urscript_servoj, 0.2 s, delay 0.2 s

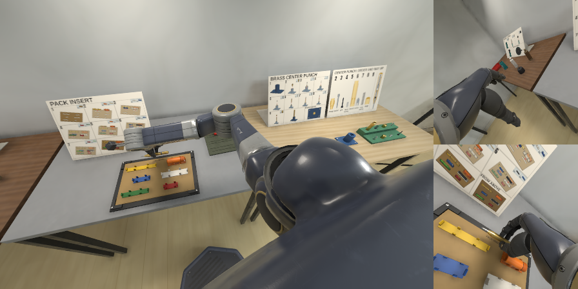R joints 18 79 -95 73 43 -80 90, 615 -99 85, 0 0 -100, 89 -46 0, 8, tips 15 35 124, 24 58 125, 6 58 125, -10 43 56, -22 42 51. L joints 20 35 13 118 -1 -94 -8, 484 426 254, 33 18 -93, -82 -43 -37, 96, tips 15 12 123, 21 -106 124, 4 -106 125, -13 -107 122, -28 -104 102. Torso joints 627. Base. Head -40 48. Camera 95 -50 627, 51 -43 -74, -64 -77 0
servoj([0.3100, 1.3731, -1.6516, 1.2723, 0.7469, -1.3943, 1.5679]) # right
rq_move(235) # right
set_thumb([0.015, 0.035, 0.124]) # right
set_index([0.024, 0.058, 0.125]) # right
set_middle([0.006, 0.058, 0.125]) # right
set_ring([-0.010, 0.043, 0.056]) # right
set_little([-0.022, 0.042, 0.051]) # right
servoj([0.3493, 0.6166, 0.2353, 2.0639, -0.0250, -1.6381, -0.1475]) # left
rq_move(0) # left
set_thumb([0.015, 0.012, 0.123]) # left
set_index([0.021, -0.106, 0.124]) # left
set_middle([0.004, -0.106, 0.125]) # left
set_ring([-0.013, -0.107, 0.122]) # left
set_little([-0.028, -0.104, 0.102]) # left
set_torso([0.627])
set_base([0.000, 0.000, 0.0000])
set_head([-0.6974, 0.8368])

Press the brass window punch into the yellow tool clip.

servoj([0.0486, 1.3521, -1.6233, 1.0081, 0.7526, -1.3718, 1.5809]) # right
rq_move(255) # right
set_thumb([0.017, 0.058, 0.114]) # right
set_index([0.021, 0.044, 0.120]) # right
set_middle([0.005, 0.046, 0.119]) # right
set_little([-0.022, 0.042, 0.050]) # right
servoj([0.3493, 0.6205, 0.2348, 2.0652, -0.0254, -1.6433, -0.1475]) # left
set_torso([0.626])
set_base([0.000, 0.000, 0.0001])
